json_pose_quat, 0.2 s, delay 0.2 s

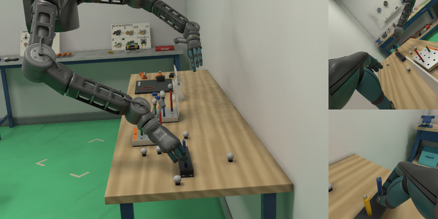R 478 -554 49, 49 19 -85, 35 -94 -1, 0, tips 15 34 124, 16 54 126, 7 43 71, -10 40 64. L 582 61 243, 7 -35 -93, 7 94 -34, 96, tips 15 12 123, 21 -106 124, 4 -106 125, -13 -107 122. Camera 398 -1870 585, 2 96 -27, 100 -3 -6
{"right": {"position": [0.478, -0.554, 0.049], "rotation": [0.051, -0.947, -0.168, -0.269], "gripper": 0.000, "thumb": [0.015, 0.034, 0.124], "index": [0.016, 0.054, 0.126], "middle": [0.007, 0.043, 0.071], "ring": [-0.010, 0.040, 0.064]}, "left": {"position": [0.582, 0.061, 0.243], "rotation": [0.042, 0.026, 0.983, -0.176], "gripper": 0.096, "thumb": [0.015, 0.012, 0.123], "index": [0.021, -0.106, 0.124], "middle": [0.004, -0.106, 0.125], "ring": [-0.013, -0.107, 0.122]}}

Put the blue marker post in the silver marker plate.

{"right": {"position": [0.476, -0.547, 0.100], "rotation": [0.057, -0.943, -0.190, -0.268], "thumb": [0.016, 0.046, 0.121], "index": [0.018, 0.042, 0.122], "middle": [0.007, 0.043, 0.067], "ring": [-0.010, 0.040, 0.059]}}
